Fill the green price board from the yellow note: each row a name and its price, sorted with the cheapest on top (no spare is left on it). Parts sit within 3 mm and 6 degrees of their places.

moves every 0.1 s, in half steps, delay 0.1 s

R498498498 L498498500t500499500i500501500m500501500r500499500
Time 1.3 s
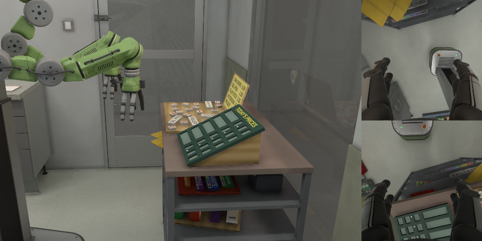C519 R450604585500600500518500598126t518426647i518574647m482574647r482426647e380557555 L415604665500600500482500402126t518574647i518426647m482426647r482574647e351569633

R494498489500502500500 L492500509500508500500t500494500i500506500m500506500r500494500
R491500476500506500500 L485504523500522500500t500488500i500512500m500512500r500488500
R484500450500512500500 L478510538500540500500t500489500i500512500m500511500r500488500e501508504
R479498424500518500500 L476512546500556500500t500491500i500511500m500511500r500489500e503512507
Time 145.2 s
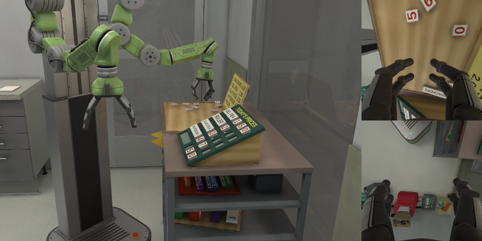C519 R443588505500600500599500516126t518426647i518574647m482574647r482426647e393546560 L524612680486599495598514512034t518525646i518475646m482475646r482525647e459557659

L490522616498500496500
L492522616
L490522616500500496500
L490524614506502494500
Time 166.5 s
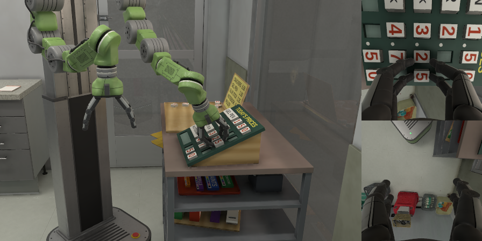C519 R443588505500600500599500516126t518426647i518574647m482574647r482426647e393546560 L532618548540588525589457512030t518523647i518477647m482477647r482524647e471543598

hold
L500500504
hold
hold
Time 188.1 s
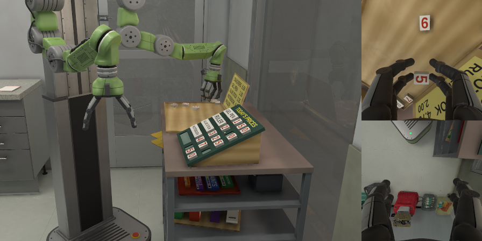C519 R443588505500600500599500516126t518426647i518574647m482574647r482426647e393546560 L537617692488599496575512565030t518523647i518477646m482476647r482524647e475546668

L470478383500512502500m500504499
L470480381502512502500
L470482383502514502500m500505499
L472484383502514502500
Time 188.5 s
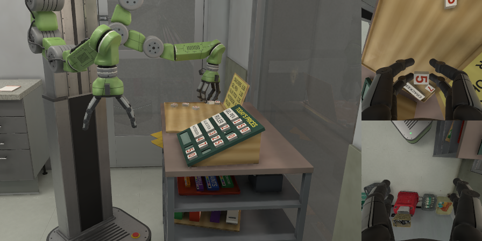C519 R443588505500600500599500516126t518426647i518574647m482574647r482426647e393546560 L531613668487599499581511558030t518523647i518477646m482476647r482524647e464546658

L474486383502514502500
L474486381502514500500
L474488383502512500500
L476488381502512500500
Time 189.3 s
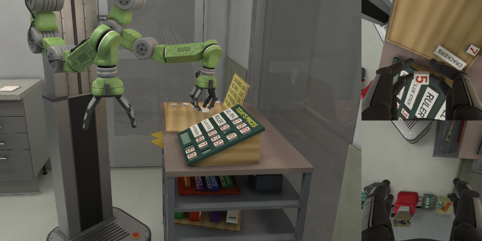C519 R443588505500600500599500516126t518426647i518574647m482574647r482426647e393546560 L522608620487599506590509542030t518523647i518477646m482476647r482524646e458547647

L482496381500514498500
L482500379500514498500
L484502378500514498500
L486506378500514498500m500506499
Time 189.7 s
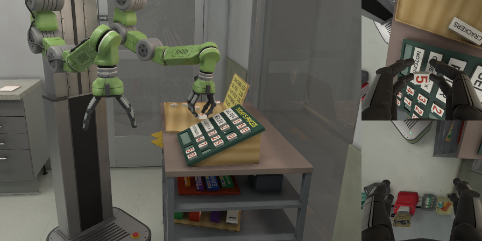C519 R443588505500600500599500516126t518426647i518574647m482574647r482426647e393546560 L518608596489599509594507533030t518523647i518477646m482476646r482524646e463547638

L488508380500512498500
L488512380500512494500r500494499
L490514384502514488500
L491516400503514478500
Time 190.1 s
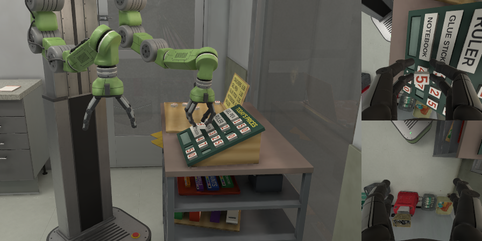C519 R443588505500600500599500516126t518426647i518574647m482574647r482426647e393546560 L516610571492599512597505525030t518523647i518477646m482477646r482524647e469546624

L493516416505512468500
L494518434505508462500
L498520446505508460500m500506499r500493499
L501522456507506462500
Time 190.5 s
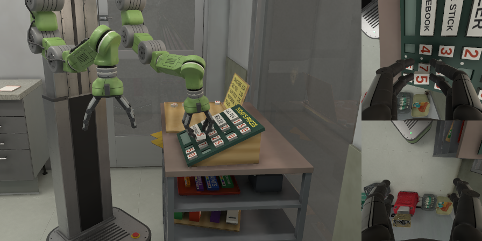C519 R443588505500600500599500516126t518426647i518574647m482574647r482426647e393546560 L516614555515598516597483517030t518523647i518477646m482477647r482524647e467546612

L505526462507506464500
L509530474505504470500
L510532488501502478500
L508520496500502488500
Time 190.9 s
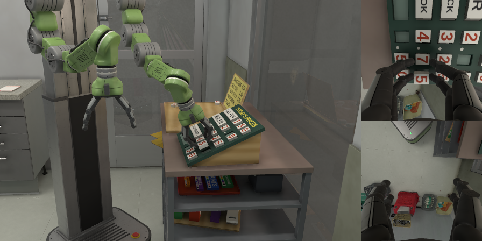C519 R443588505500600500599500516126t518426647i518574647m482574647r482426647e393546560 L518620548537591520591460512030t518523647i518477646m482476647r482523647e463548605

Lr500494498
hold
hold
Lm500507498
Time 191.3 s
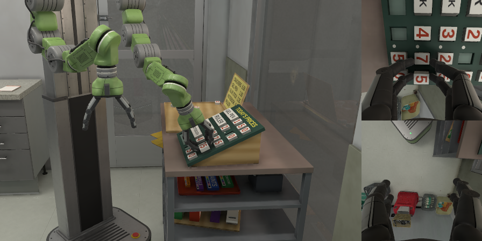C519 R443588505500600500599500516126t518426647i518574647m482574647r482426647e393546560 L518622548540590520590458512030t518523647i518477646m482476647r482523647e462549605

hold
L500498504
Lm500507498
L500498504r500493498
hold
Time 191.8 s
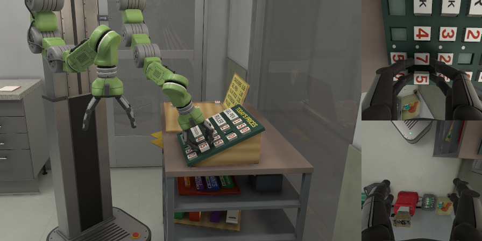C519 R443588505500600500599500516126t518426647i518574647m482574647r482426647e393546560 L519621548540590520590458512030t518523647i518477646m482476647r482523647e462549605

Lm500507498
hold
L502502502
L504506504498500498500
L506508504
L504508504r500493497
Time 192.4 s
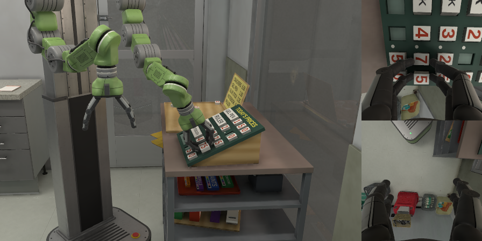C519 R443588505500600500599500516126t518426647i518574647m482574647r482426647e393546560 L519623548540589519589457512030t518523647i518477646m482476647r482523647e463550605

L502504502m500508498
L500502504
Lr500493498
hold
Lt500501500i500499500m500507498r500494499
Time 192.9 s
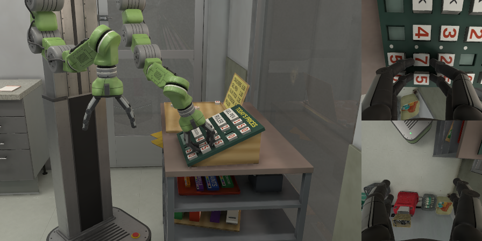C519 R443588505500600500599500516126t518426647i518574647m482574647r482426647e393546560 L520624548540589519589457512030t518523647i518477646m482477647r482523646e463550605

Lt500505500i500494500m500503498r500498499
Lm500502498r500499499
Li500496500m500501498r500499499
Lt500501500i500499500m500501499
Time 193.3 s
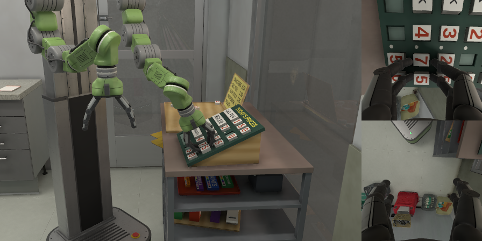C519 R443588505500600500599500516126t518426647i518574647m482574647r482426647e393546560 L520624548540589519589457512039t518527647i518472646m482476646r482524646e463550605

L498498502t500502500i500498500m500497500r500503500
L496496502t500502500m500497500r500504500
L492488500m500496500r500504500
L488476500t500499500i500501500m500498501r500501501
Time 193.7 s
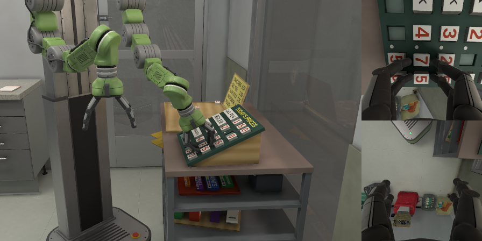C519 R443588505500600500599500516126t518426647i518574647m482574647r482426647e393546560 L519623548540589519589457512043t518529647i518471646m482474645r482527646e463550605

L486466508496500508500t500499500i500501500r500501501
L489460522491498520500t500490498i500513497m500512498r500487498
L497460536485498531500t500497500i500502500m500501501r500498500
L504464546483498533500t500493498i500510498m500509498r500490498
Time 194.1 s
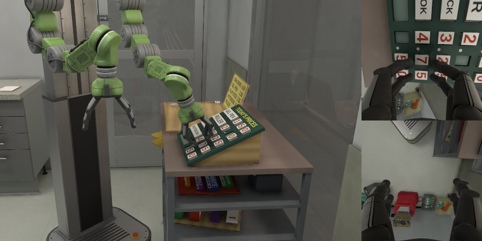C519 R443588504500600500599500516126t518426647i518574647m482574647r482426647e393546560 L517617550532593515593465514031t518524646i518477645m482477645r482523646e462550609

L508470554483496535500t500502501i500498501m500497501r500503501
L510472562483494535500i500498501m500498501
L513474578485490531500e514492554
L515476598491488522500
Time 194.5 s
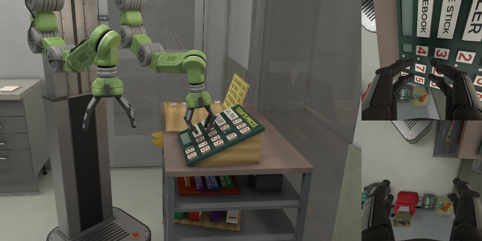C519 R443588505500600500599500516126t518426647i518574647m482574647r482426647e393546560 L518611561509600503598490520032t518524646i518476646m482476646r482523646e465550619

L516478612494488514500
L516482616498488506500
L516488618502488502500
L516494618502486500500
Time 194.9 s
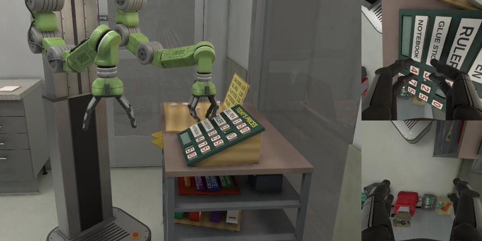C519 R443588505500600500599500516126t518426647i518574647m482574647r482426647e393546560 L521606583500600499596500528033t518525647i518475646m482475647r482524646e463550633

L516498618502486500500
L516502616502486500500
L516504618504488500500
L514508618504488500500
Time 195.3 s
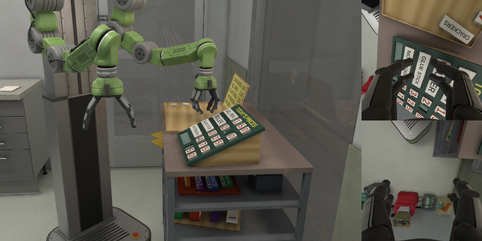C519 R443588505500600500599500516126t518426647i518574647m482574647r482426647e393546560 L525606606500600499593500537033t518525647i518475646m482475647r482524646e458551644

L514510620502488500500
L512512620502486500500
L512514618502486500500
L510514616504488500500
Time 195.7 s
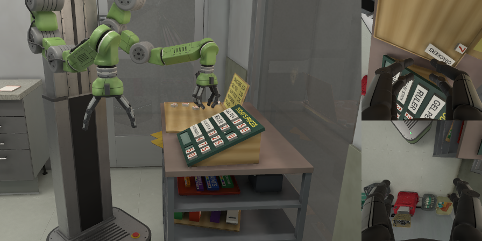C519 R443588505500600500599500516126t518426647i518574647m482574647r482426647e393546560 L527608630500600499589501545033t518525647i518475646m482475647r482524646e453552650

L508516616504488500500e496496514
L506518618504488500500
L504520618502486500500
L502520618502486500500
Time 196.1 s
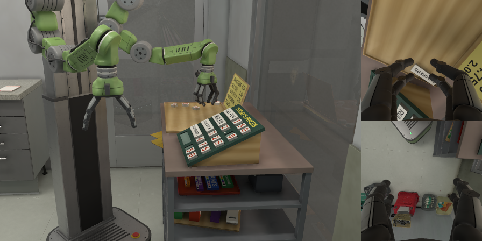C519 R443588505500600500599500516126t518426647i518574647m482574647r482426647e393546560 L529611654500600499585500553033t518525647i518475646m482475647r482524646e452552653

L500522618502488500500
L498522616502488500500
L494524616502488500500
L490524616504486498500
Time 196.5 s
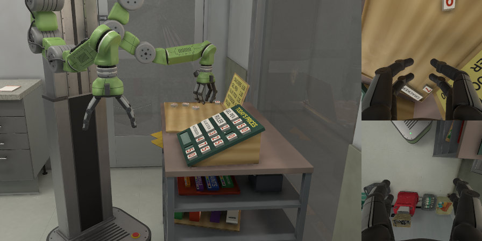C519 R443588505500600500599500516126t518426647i518574647m482574647r482426647e393546560 L529616677500600499580501560033t518525647i518475646m482475647r482525646e455553657

L484526615500486494500
L478526613494488490500
L474526605490490486500
L469528591485492484500
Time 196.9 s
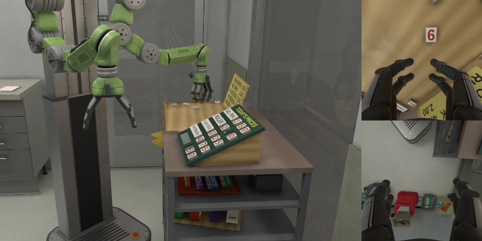C519 R443588505500600500599500516126t518426647i518574647m482574647r482426647e393546560 L526621700505600495574500567033t518525647i518475646m482475647r482525646e457555663

L472532565486494486500
L481534537490496490500
L490526514
L496512504500500498500
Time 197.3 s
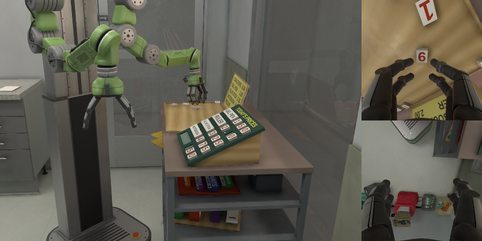C519 R443588505500600500599500516126t518426647i518574647m482574647r482426647e393546560 L522628712513598486572500570033t518525647i518475646m482475647r482525646e458556668

hold
hold
hold
hold
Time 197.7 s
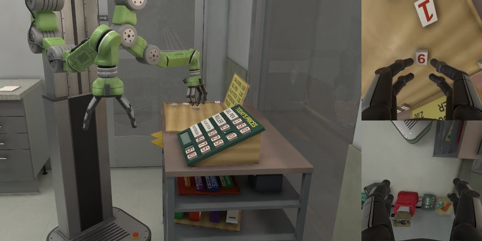C519 R443588505500600500599500516126t518426647i518574647m482574647r482426647e393546560 L522629712513598487572500570033t518525647i518475646m482475647r482525646e458557669

hold
L496500498
hold
hold
L496498500
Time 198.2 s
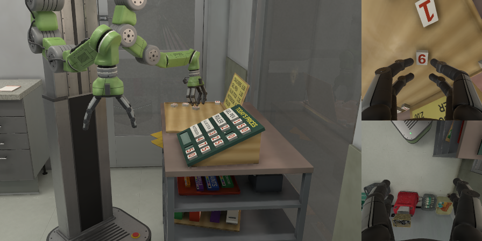C519 R443588505500600500599500516126t518426647i518574647m482574647r482426647e393546560 L522629712513598487572500570033t518525647i518475646m482475647r482525646e457557668

hold
L496502502
L498518500
L498532500t500497500i500503500m500503500r500497500
L498526500t500495500i500504500m500505500r500496500
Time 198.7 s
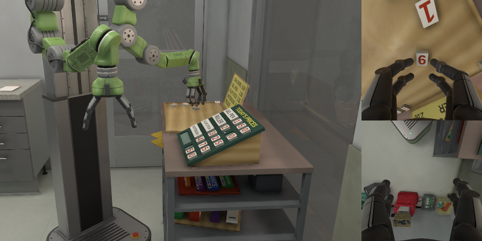C519 R443588505500600500599500516126t518426647i518574647m482574647r482426647e393546560 L522630712513598487572500570033t518525647i518475646m482475647r482525646e457558669

L498510502t500495500i500505500r500496500
Lt500496499i500506499m500506499r500494499
L496496500t500487495i500519493m500520493r500481493
L496486500t500479491i500530487m500529486r500471487
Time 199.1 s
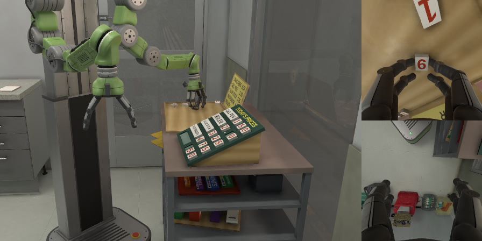C519 R443588505500600500599500516126t518426647i518574647m482574647r482426647e393546560 L522634712513598487572500570025t518520647i518479646m482481647r482520646e458558669

L498476500t500482493i500525489m500521490r500479491
L498462500t500485495i500521492m500507497r500493498
L498454500t500489496i500515495m500501500r500499500e498480498
L498468500t500492498i500511497m500498502r500502502
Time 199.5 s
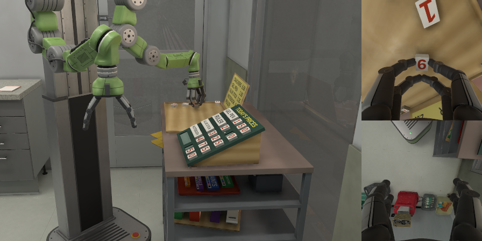C519 R443588505500600500599500516126t518426647i518574647m482574647r482426647e393546560 L522630712513598487572500570021t518519646i518481646m482495641r482506641e457558668

Lt500494498i500508498m500495502r500505502
Lt500495499i500506498m500494502r500506502
Lt500496499i500505499m500494502r500506502
L500496494500502502500t500497499i500504499m500494502r500506502
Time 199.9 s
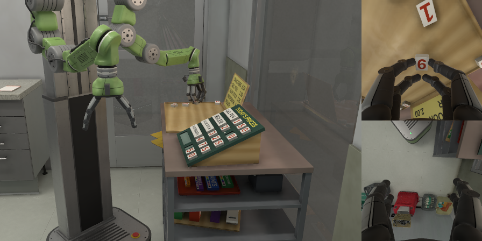C519 R443588505500600500599500516126t518426647i518574647m482574647r482426647e393546560 L522626712513598487572500570023t518519647i518480647m482490644r482510644e457555668

L509492470504506512500t500498499i500503499
L520486439507514522500i500503499m500497501r500504501
L521482411509530530500m500498501
L516478393509546528500i500502500m500498501
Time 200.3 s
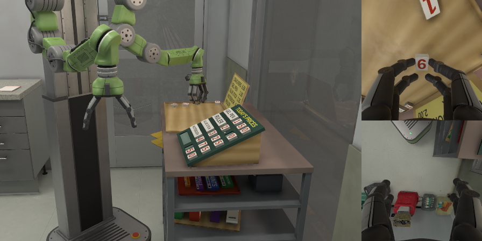C519 R443588505500600500599500516126t518426647i518574647m482574647r482426647e393546560 L524625706505599489575504566024t518520647i518480647m482485646r482516646e459554667

L506478384507552520500i500502499
L498478382502552510500i500503499
L490478382498552504500t500498500
L486480382496552502500t500497500i500505499m500501500r500499500
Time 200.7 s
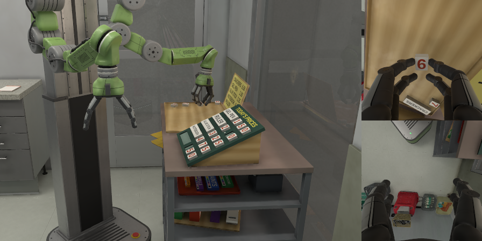C519 R443588505500600500599500516126t518426647i518574647m482574647r482426647e393546560 L526621683488599496591513538024t518520646i518479647m482483646r482517646e461551660

L482482383496552500500t500497499m500502499
L480484383496552500500m500501499
L478486381496552500500t500498499i500504499
L476488383496552500500i500503499m500499500r500501500
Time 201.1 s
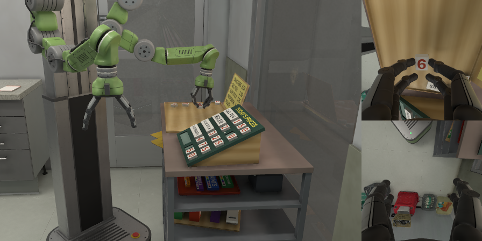C519 R443588505500600500599500516126t518426647i518574647m482574647r482426647e393546560 L523617659486599500599514503024t518520647i518480647m482485646r482517646e454550654

L474488383496552500500
L470490383496554500500m500498500e492488486
L468490383496552500500
L466494383496552502500i500504499m500501500r500499500
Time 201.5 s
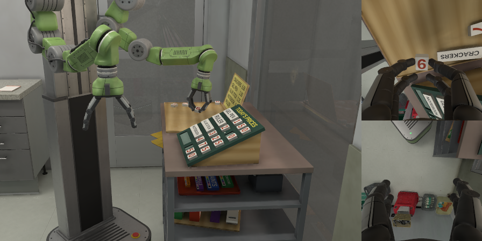C519 R443588505500600500599500516126t518426647i518574647m482574647r482426647e393546560 L518615635487599505593514466024t518520647i518480647m482484646r482517646e451548651

L468496383496552502500t500496499i500506498m500503499r500497499
L468500385494552502500t500495499i500508498m500505499r500495499
L466502385494552502500
L466506383496552500500t500496499i500506498m500501500r500499500
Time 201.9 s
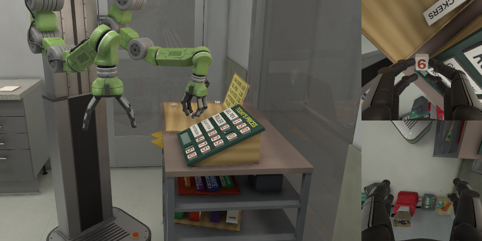C519 R443588505500600500599500516126t518426647i518574647m482574647r482426647e393546560 L511614611488599508574515434023t518520647i518480647m482485645r482515645e453548646

L466508383496552500500t500497499i500504499m500498501r500502501
L466514385494552498500i500503499m500497501r500503501
L466520387494554488500t500498499m500497501r500503501
L466528391491552476500i500503499r500503500
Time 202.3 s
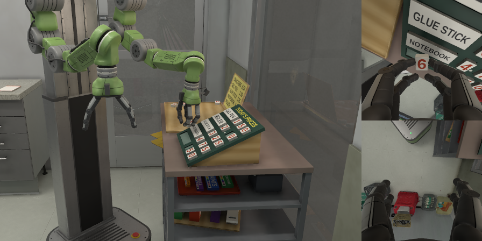C519 R443588505500600500599500516126t518426647i518574647m482574647r482426647e393546560 L504616588491599511545514412024t518520647i518480647m482486645r482515646e457548637

L473536407491544466500i500503499m500498500
L481540425491532464500i500502499
L496542452491520470500m500499500
L507538478491508482500t500497499i500505499m500502500r500498500
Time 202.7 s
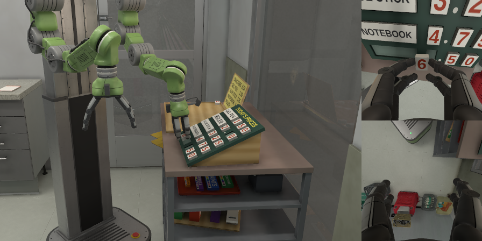C519 R443588505500600500599500516126t518426647i518574647m482574647r482426647e393546560 L499623568514599507517505402024t518520647i518480647m482483646r482518646e453552631

L508524494494502492500t500494498i500509497m500506498r500494498
Lt500493498i500511497m500507498r500493498
Lt500494498i500509497m500504498
L500500504t500495499i500507498m500500501r500500501
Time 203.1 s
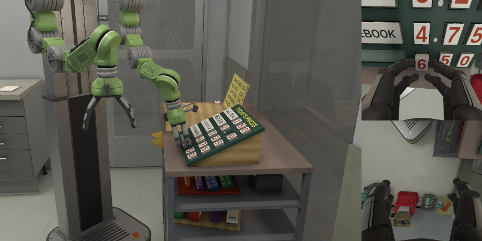C519 R443588505500600500599500516126t518426647i518574647m482574647r482426647e393546560 L500628565522597503513500401023t518519646i518480646m482488644r482513644e452555631

Lt500496499i500505499m500497501r500503501
Lt500497499i500504499m500496501r500504501
L502498502t500498499i500503499m500496501r500504501
L502500504r500503501
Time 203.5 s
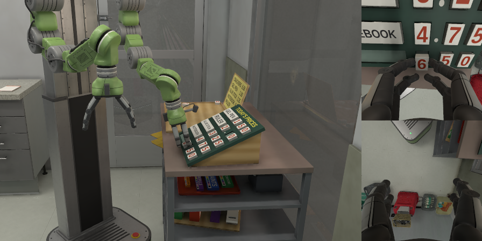C519 R443588505500600500599500516126t518426647i518574647m482574647r482426647e393546560 L500628565523597503513500401023t518520647i518480647m482487645r482514645e452555631

Lt500498500i500503499m500498501r500503501
hold
Lt500497499r500500499
Lr500501500
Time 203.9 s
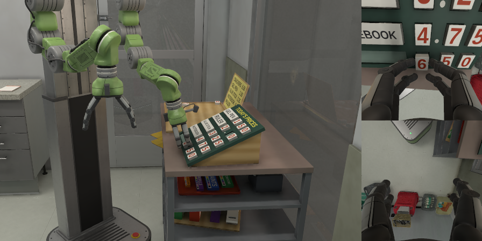C519 R443588505500600500599500516126t518426647i518574647m482574647r482426647e393546560 L501629565522597503513500401024t518520647i518480647m482484646r482517646e452555631

L502500502t500498499m500499500
L504504502500500502500
L506508502t500497500i500504499m500501500r500499500
L504510502t500496499i500506498m500503499r500497499
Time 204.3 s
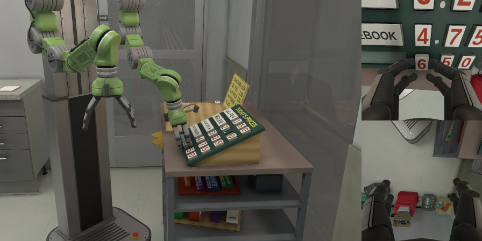C519 R443588505500600500599500516126t518426647i518574647m482574647r482426647e393546560 L501629565522597503514500401024t518520647i518480647m482483646r482518646e452555631

L502506502t500495499i500507498m500504499r500496499
L500502502t500496499i500505499m500501500r500498500
Lt500497499i500504499m500499500r500501500
Lt500498499
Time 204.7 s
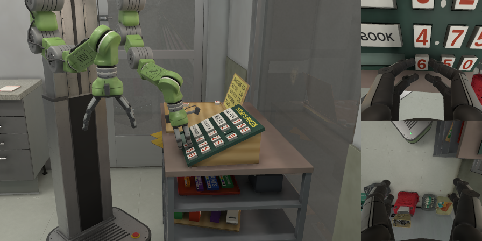C519 R443588505500600500599500516126t518426647i518574647m482574647r482426647e393546560 L502630565522598503513500401023t518520647i518480646m482486645r482515645e453556631

Lt500499500i500502500m500496501r500503501
Lt500499500i500501500m500499501r500501501
Lt500499500i500499500m500501500r500499500
Lt500501500m500501499r500499499
Lt500502500i500498500m500500499r500500499
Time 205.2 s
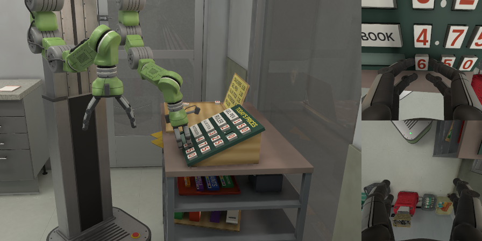C519 R443588505500600500599500516126t518426647i518574647m482574647r482426647e393546560 L502630565522598503513500401025t518520647i518479647m482484646r482517646e453556631

Lt500503500i500498500m500498500r500502500
Lt500504500i500496500m500496500r500504500
Lt500505500i500495500m500496500r500504500
Lt500505500i500495500
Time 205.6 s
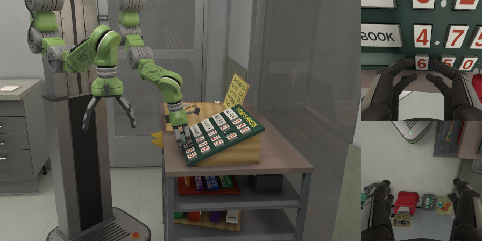C519 R443588505500600500599500516126t518426647i518574647m482574647r482426647e393546560 L502630565522598503513500401030t518523647i518477646m482482645r482519645e453556631

Lt500504500i500496500
Lt500503500i500496500m500498500r500502500
Lt500503500i500495500m500495501r500504501
L498496502m500495501r500504501
